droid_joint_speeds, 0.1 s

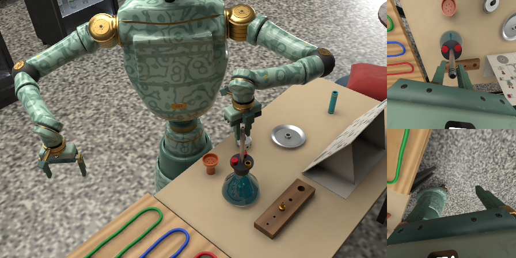R joints 51 68 -59 105 104 -101 64, 415 -390 213, 0 0 -100, 0 -100 0, 110. L joints 78 54 -75 126 123 -120 -44, 373 217 314, -1 1 -100, -42 91 1, 28. Torso joints 388. Base. Camera 1341 94 1213, -75 -3 -67, 1 100 -6

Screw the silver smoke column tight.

[0.01, 0.01, 0.00, 0.01, 0.01, -0.01, 0.01, 0.00, 0.10, 0.01, -0.12, 0.01, -0.04, 0.09, 2.03, 0.75, -0.005, 0.000, 0.000, 0.00]
